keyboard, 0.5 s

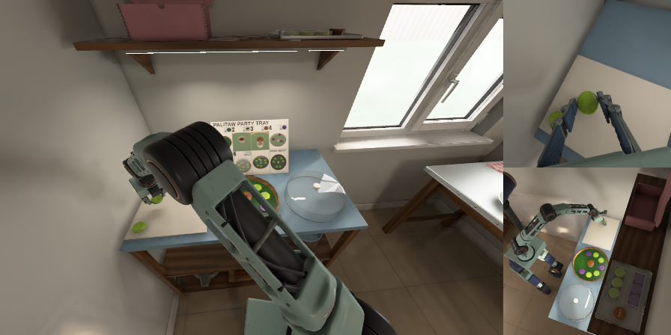R -414 574 459, -32 90 30, 70 1 71, 47. Camera 673, 0 66 75, 100 0 0

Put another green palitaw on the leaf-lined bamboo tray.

> d118 r1 s13 e13 x1
